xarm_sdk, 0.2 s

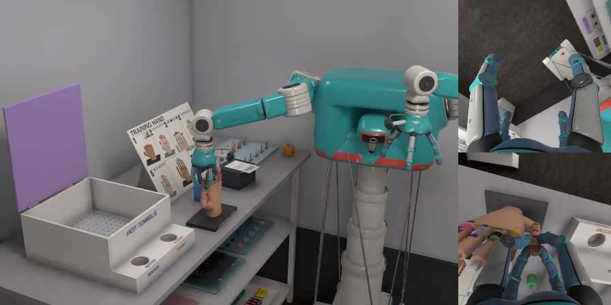R 452 -482 151, 0 -1 -100, 79 -61 0, 14, tips 0 -13 123, 14 0 123, 0 14 122, -13 0 123. L 489 147 349, 0 0 -100, 0 -100 0, 126, tips 0 73 123, 73 0 123, 0 -73 123, -73 0 123. Base. Camera 2021 205 921, -87 -33 -36, -36 93 0
right.set_servo_cartesian([451.7, -482.3, 151.3, 179.8, 0.7, 52.3])
right.set_gripper_position(96)
right.move_thumb(0.0, -13.5, 122.9)
right.move_index(14.0, 0.0, 123.3)
right.move_middle(0.0, 14.2, 122.5)
right.move_ring(-13.4, 0.0, 123.3)
left.set_servo_cartesian([488.9, 147.1, 349.2, -180.0, 0.1, 0.0])
left.set_gripper_position(850)
left.move_thumb(0.0, 72.7, 123.1)
left.move_index(72.8, 0.0, 123.1)
left.move_middle(0.0, -72.8, 123.1)
left.move_ring(-72.8, 0.0, 123.1)
base.move(0.0, 0.0, 0.0)

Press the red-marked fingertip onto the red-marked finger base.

right.set_servo_cartesian([451.7, -482.7, 150.8, 179.8, 0.7, 52.3])
right.set_gripper_position(126)
right.move_thumb(0.0, -16.5, 122.9)
right.move_index(17.0, 0.0, 123.3)
right.move_middle(0.0, 17.2, 122.5)
right.move_ring(-16.4, 0.0, 123.3)
left.set_servo_cartesian([488.8, 147.1, 349.2, -180.0, 0.1, 0.0])
base.move(0.1, 0.0, 0.0)
